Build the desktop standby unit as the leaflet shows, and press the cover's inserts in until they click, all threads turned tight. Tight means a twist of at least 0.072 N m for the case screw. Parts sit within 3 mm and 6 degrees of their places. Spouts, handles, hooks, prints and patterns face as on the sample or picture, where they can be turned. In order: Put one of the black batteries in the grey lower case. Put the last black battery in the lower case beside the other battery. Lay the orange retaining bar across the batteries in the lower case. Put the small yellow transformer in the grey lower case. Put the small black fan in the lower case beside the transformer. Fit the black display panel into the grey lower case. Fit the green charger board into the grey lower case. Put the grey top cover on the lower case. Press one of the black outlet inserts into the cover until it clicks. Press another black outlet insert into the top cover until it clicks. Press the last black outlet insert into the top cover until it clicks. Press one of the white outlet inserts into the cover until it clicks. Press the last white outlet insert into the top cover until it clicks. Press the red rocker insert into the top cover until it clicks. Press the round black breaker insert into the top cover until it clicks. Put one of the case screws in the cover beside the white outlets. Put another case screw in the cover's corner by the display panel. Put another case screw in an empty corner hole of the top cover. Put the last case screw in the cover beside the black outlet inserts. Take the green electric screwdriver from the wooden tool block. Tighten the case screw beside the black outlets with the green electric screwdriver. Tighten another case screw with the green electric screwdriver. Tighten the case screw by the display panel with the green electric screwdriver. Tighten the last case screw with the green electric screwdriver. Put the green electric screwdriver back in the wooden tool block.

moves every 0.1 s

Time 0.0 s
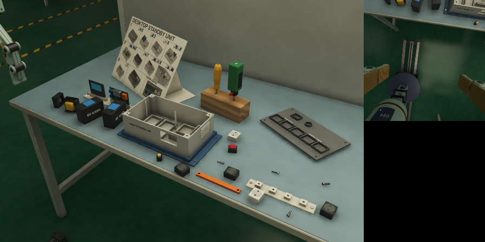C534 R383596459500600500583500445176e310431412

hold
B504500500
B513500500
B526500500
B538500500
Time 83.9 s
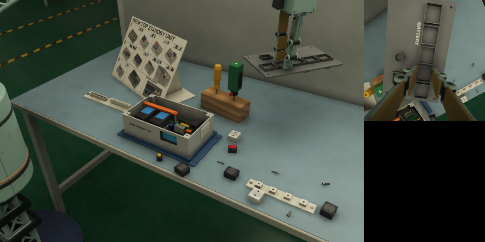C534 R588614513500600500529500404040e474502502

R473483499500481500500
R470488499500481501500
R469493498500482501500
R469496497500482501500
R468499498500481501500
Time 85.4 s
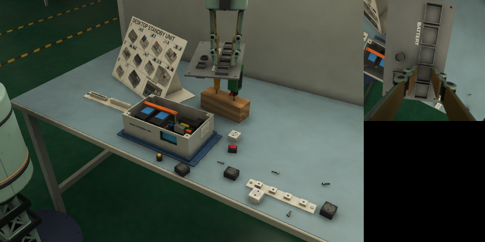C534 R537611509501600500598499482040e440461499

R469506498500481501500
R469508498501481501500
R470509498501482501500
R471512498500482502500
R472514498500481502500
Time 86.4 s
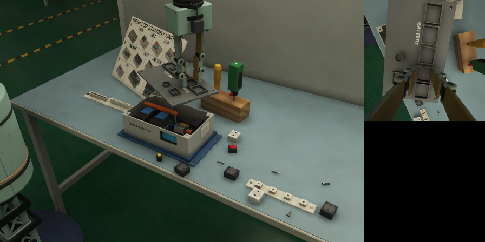C534 R510628507501600499586499551040e432454499

R486528499501481501500
R490529500501482501500
R492529499500482501500
R495530500500482501500
R496529500500482501500
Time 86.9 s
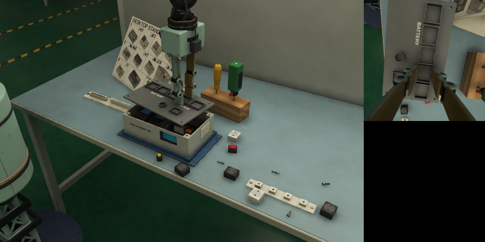C534 R505644507500600500564500577040e439460500

R497523500500487500500
R499515500500493500500
R499506500500497500500
hold
hold
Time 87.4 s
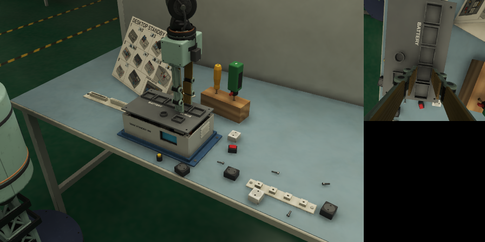C534 R505650507500600500555500583040e444464500

hold
hold
R500501499
R501503499
R501505499
R500505499
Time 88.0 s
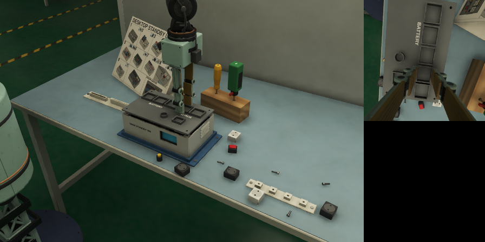C534 R505651507500600500555500583040e445465500

R500505499
R500504500
R500504500
R500504500
R500503500
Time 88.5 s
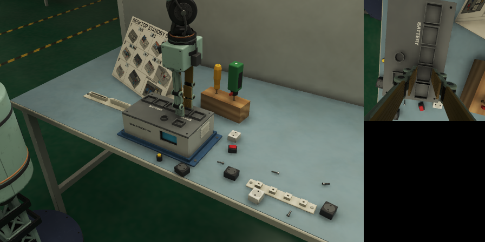C534 R505654507500600500555500583040e447467500

hold
hold
hold
R500501500501500500511
hold
hold
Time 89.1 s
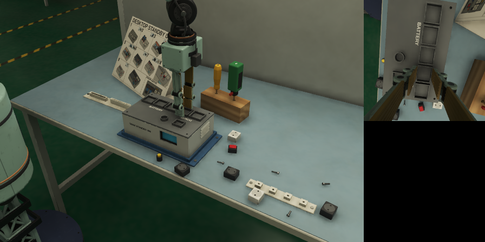C534 R505654507501600500555500583048e447467500

hold
R500499500
R500494500
R501488499
R506483494
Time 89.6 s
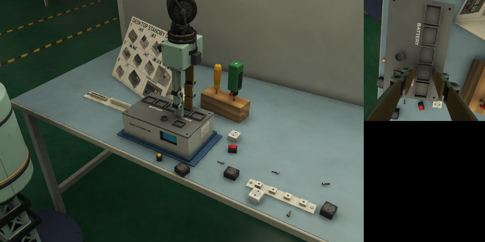C534 R505652507501600500555499583051e445466500

R514482487499500500505
R524484477499501500500
R532488469
R538494464499502499500
R541497463
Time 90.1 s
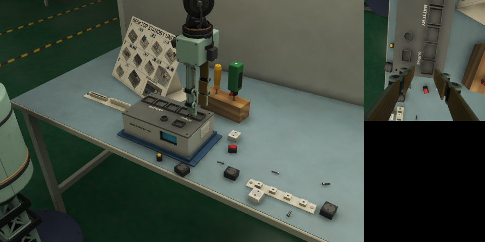C534 R519645494500600500557500582056e446466492

R540499463499502498500
R541500461
R541500461498501498500
R541501462498501497500
R540503462498502497500
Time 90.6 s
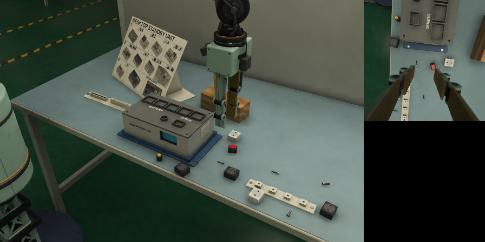C534 R538644476501600499558500581056e456476480

R540503461498502497500
R541504462
R541504462498501497500
R541505462498502497500
R540505462
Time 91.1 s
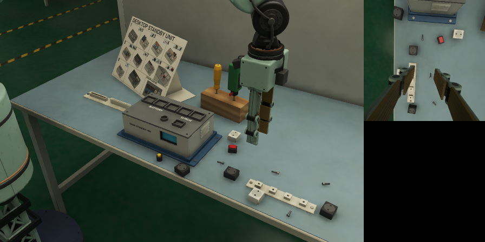C534 R561646454502600497561501579056e466490469

R541507462498501497500
R541508462498501496500
R541510463498502496500
R541511463
R541514463498501497500
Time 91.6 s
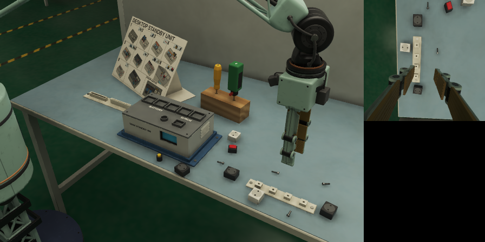C534 R582649435504600496563501578056e476511459

R540517464498501497500
R537522466498502496500
R535526468
R529530474498501497500
R523533481498501497500
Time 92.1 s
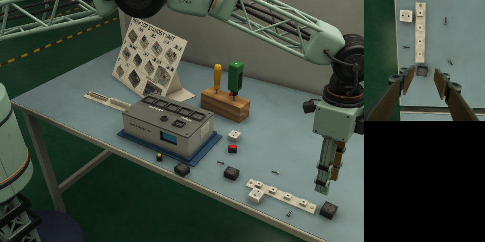C534 R599658419505600495565501576056e486543449

R514528489
R508521495
R503510499
R502504501499500498500
hold
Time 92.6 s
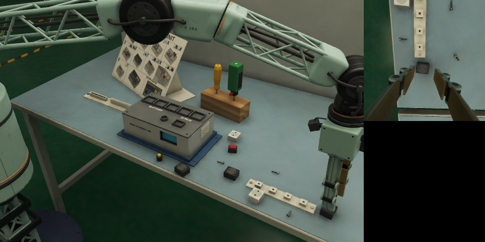C534 R604669415507600494565500576056e488554448

hold
R499504498
R498508497
R497514496500500499500
R498515497
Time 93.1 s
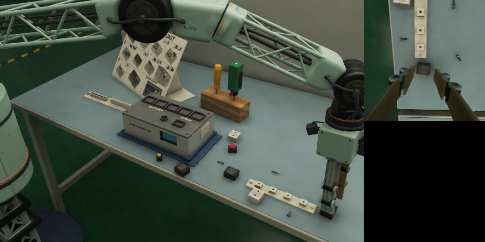C534 R604671414508599493565500576056e488553447

R499513498
R500511500
hold
R500502500
hold
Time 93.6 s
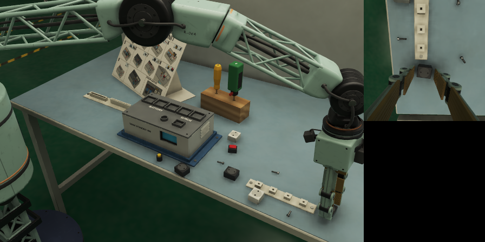C534 R603677413508599493565500576056e488555447

R500501500499500500460
R500500500499500500460
R500500501500500500460
R500500500500500500460
R500500500500500500460
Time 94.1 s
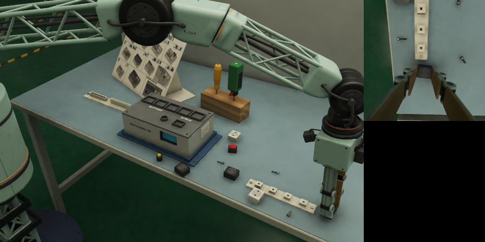C534 R603677413508599493565500576040e488555447

R500500500500500500490
R500500500500500500490
R500500500500500500490
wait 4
R500494500
R499486501500502500500
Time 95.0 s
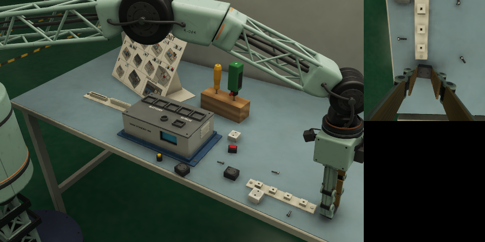C534 R603676413508599493565500576039e488554447

R495474505500505500500
R489467509500508500500
R480464517500510501500
R472466524501511501500
R466470531501512502500
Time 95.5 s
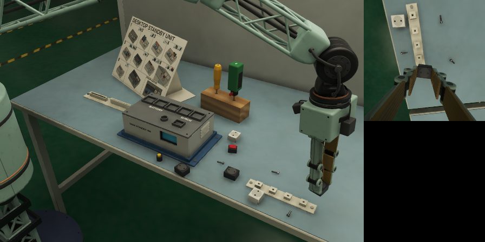C534 R594659422509599491577498564039e483530452

R462475533501512502500
R461480535500512503500
R459483536501513503500
R459486537501513503500
R459488537501513503500
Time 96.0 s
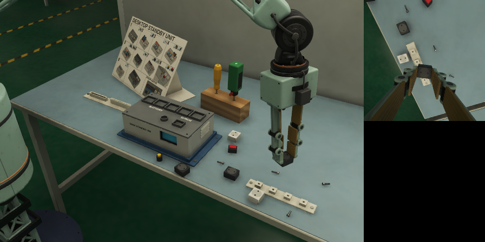C534 R575650438508599490588498547039e471501464

R459490538501513503500
R458492538501513503500
R457493538501513503500
R458493538501512503500
R459494538501512503500
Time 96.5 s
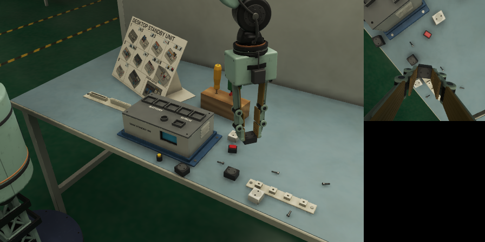C534 R551645460505599489597497523039e461483475

R458495538501513503500
R458496537501513502500
R458496538501513503500
R459497538502513503500
R458497538501513503500
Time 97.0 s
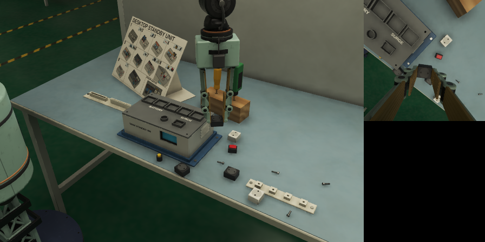C534 R528643479502599489600498500039e451470487

R458498538501513502500
R458499538501513502500
R459499538501513502500
R459499539501513502500
R458499539501513502500
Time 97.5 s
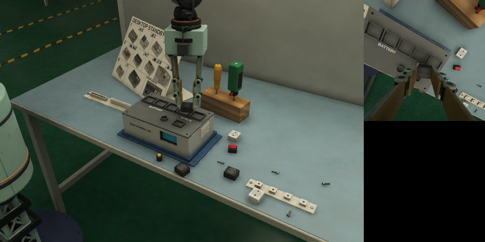C534 R508642497500599488598497479039e441461499

R458500538502512502500
R458500538502512502500
R459501538502513502500
R459501538501513503500
R461503536501512503500
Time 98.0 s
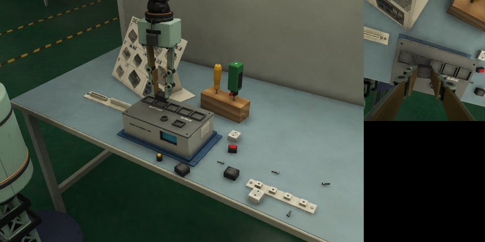C534 R484642518497599489589498455039e431455512

R466506532501511502500
R474509525502509502500
R484511516502506502500
R492512509502504502500
R497508504501502501500
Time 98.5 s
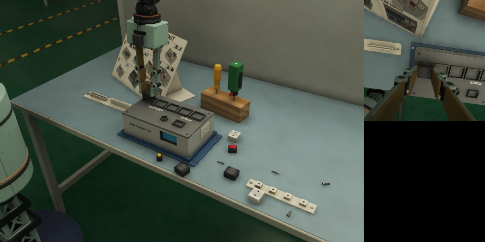C534 R473647528495599491583499445039e429456520

hold
hold
hold
hold
R501502500
R502503500
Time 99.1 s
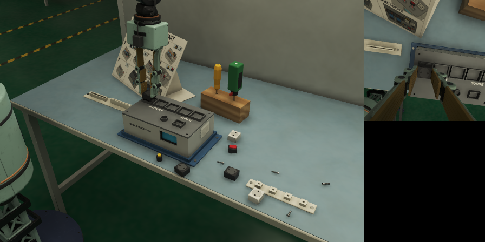C534 R473647528495599491583500445039e430456520

R502505500
R501505500
R500505500
R501506500
R501506500
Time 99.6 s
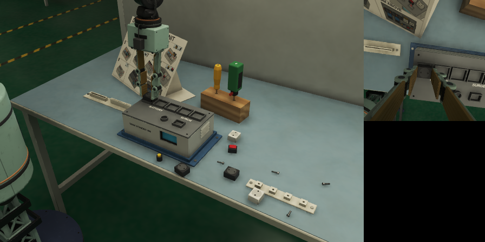C534 R473650528495599491583500445039e432458521

R501504500
hold
hold
R501506500
R501510500
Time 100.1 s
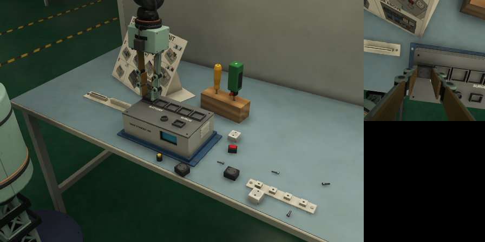C534 R473651528494599491583500445039e433459521

R501514500
R501517500
R501517500
hold
R501512499
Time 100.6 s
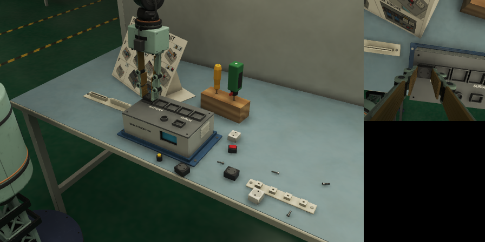C534 R473651528494599491583500445039e433459521

R501507500
R501504500
R501501500
hold
hold
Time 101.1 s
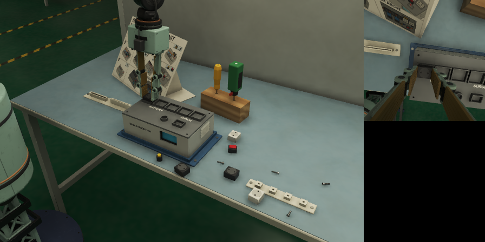C534 R473651528494599491583500445039e433459521

R500500500500500500500
hold
hold
hold
R500500500500500500510
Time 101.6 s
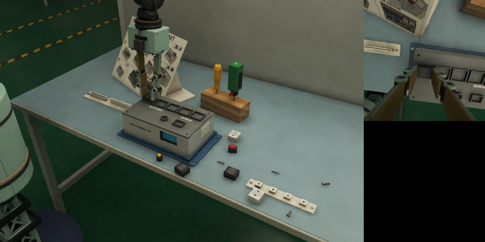C534 R473651528494599491583500444039e433459521

R500500500500500500509
hold
hold
hold
hold
R500498500
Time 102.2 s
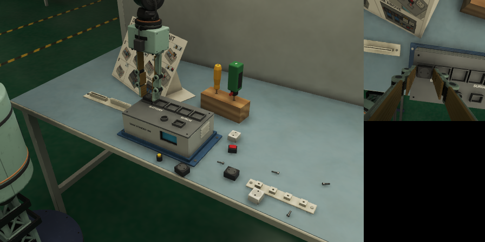C534 R473651528494599491583500444048e433459521

R500493499
R502487496501498500500
R505485490501494500500
R508486480501490500500
R512491469502486501500
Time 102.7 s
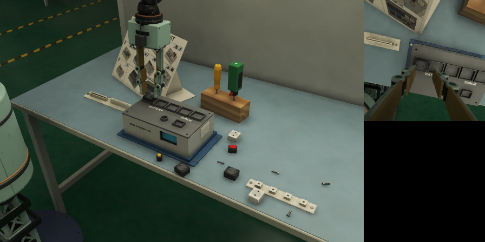C534 R476644522495600492589501454048e430455516

R516495461502483501492
R518498457502482501500
R517499457501481500500
R518500456501481499500
R518500457501481499500
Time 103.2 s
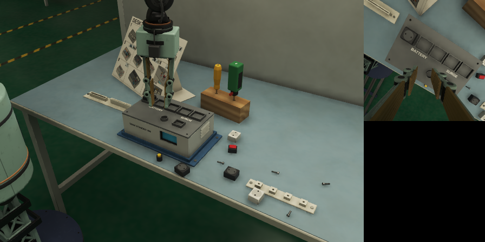C534 R485643500496600496599503486040e433455500

R518500457500482500500
R518500457500482500500
R519501457500481499500
R517501457500481499500
R517502458500481499500
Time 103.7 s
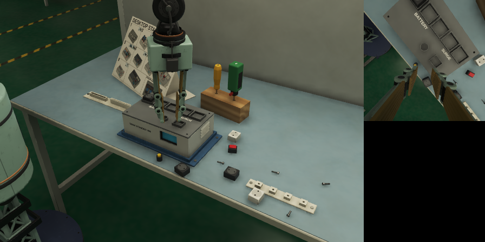C534 R495644478497600498598504520040e437457484

R517506459500482499500
R517514461500482498500
R514523466500482498500
R511533474500481498500
R508539481500481499500
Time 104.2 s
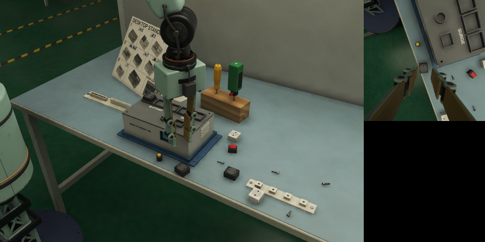C534 R502655460498600500585502552040e445466470

R505542488500482498500
R503538494500485498500
R501527498500489498500
R500517500499494499500
R499507500499498499500
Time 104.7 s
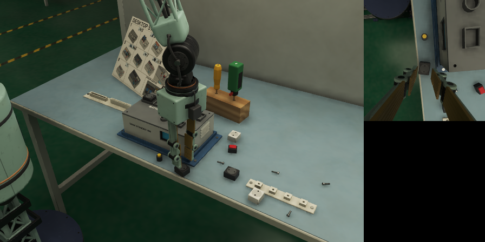C534 R503669458499600500573500569040e455477466

hold
hold
hold
R500504500
R500509500500499500500
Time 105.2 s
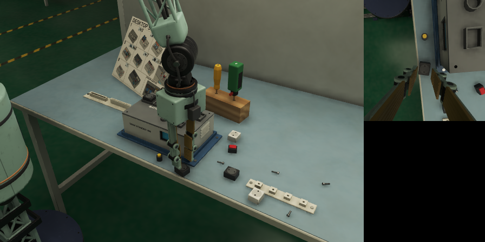C534 R503670458500600500573500569040e455478466

R500514500
R500515500
R500513500
R500510500
R500506500
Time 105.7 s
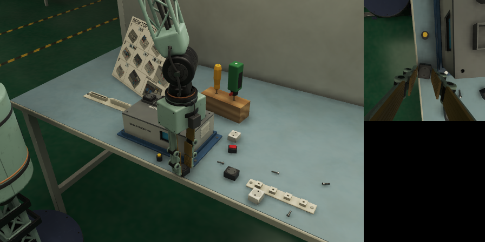C534 R503677458500600500572500569040e459483465

R500502500
hold
R500500500500500500460
R500500500
hold
hold
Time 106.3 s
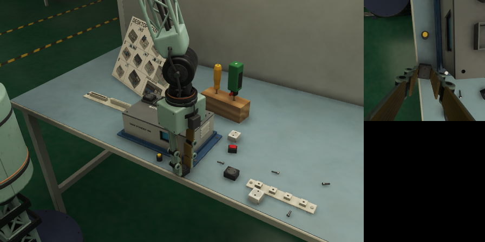C534 R503677458500600500572500569034e460483465

hold
hold
hold
hold
R500493500
R500484500
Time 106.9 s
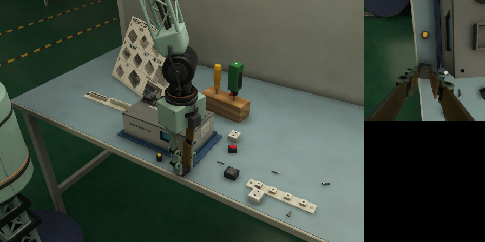C534 R503675458500600500572500569033e459483465

R499470501500498500500
R499459503500497500500
R498449507500496500500
R497447512500496501500
R495452519500497501500
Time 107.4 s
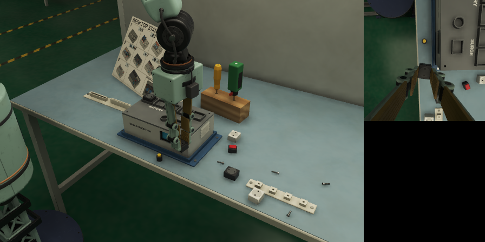C534 R502652461501600499568500573033e445466470

R494460525501497502500
R491473533501496501500
R489485541501496501500
R487495549500497501500
R486499554501497501500
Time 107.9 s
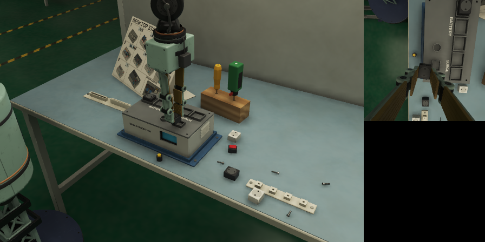C534 R496641481501600498563501577033e435456483

R484502556501496501500
R484502556502496501500
R484502556502496501500
R485504555502496501500
R487505549502496501500
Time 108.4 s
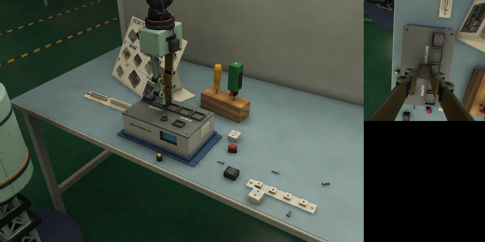C534 R489642508501600498558501581033e432454501

R489507540502497501500
R492509526502498501500
R496510515
R499507505502499500500
R500503502
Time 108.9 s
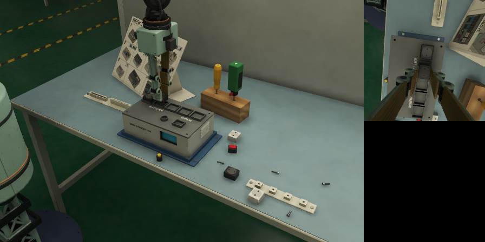C534 R485647520500600499555500583033e433456510

hold
R500500500
hold
R500502500
R500504500
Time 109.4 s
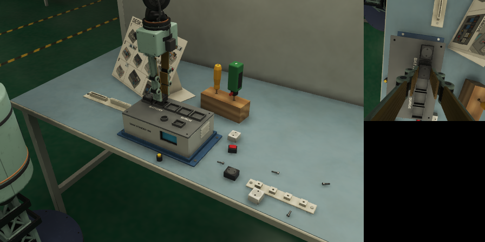C534 R485647520500600500555500583033e433457509

R500505500
R500505500
R500505500
R500505500
R500504500
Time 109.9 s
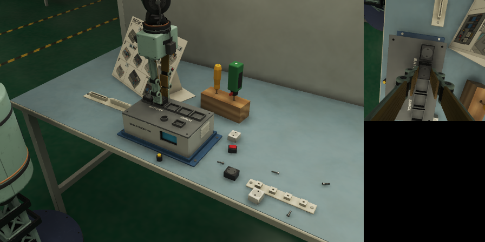C534 R485650520500600500555500583033e435458510

R500505500
R500505500
R500504500
hold
R500500500
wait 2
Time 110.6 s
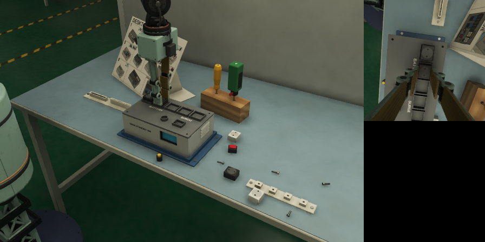C534 R485651520500600500555500583033e437459510

hold
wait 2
R500505500
R500510500
R500514500
R500517500
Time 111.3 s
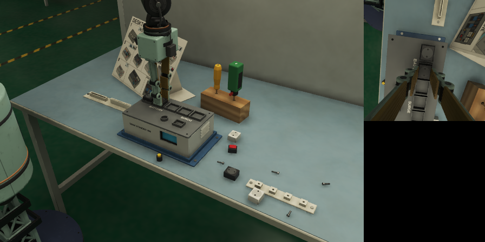C534 R485651520500600500555500583033e437460510

R500518500
R500517500
R500513500
R500508500
R500504500
R500502500
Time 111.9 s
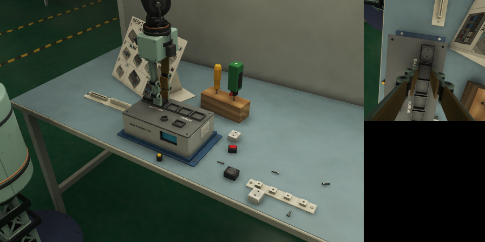C534 R485651520500600500555500583033e437460510

R500501500
hold
hold
R500501500500500500510
R500501500500500500509
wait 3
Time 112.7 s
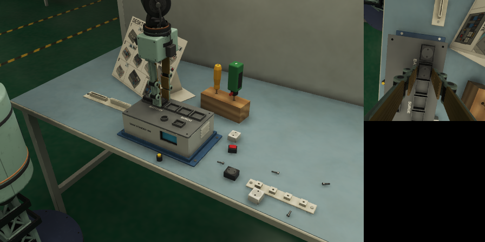C534 R485652520500600500555500583042e437460510

hold
R500497500
R500491500
R503485497
R508482491
R516486481500500500508
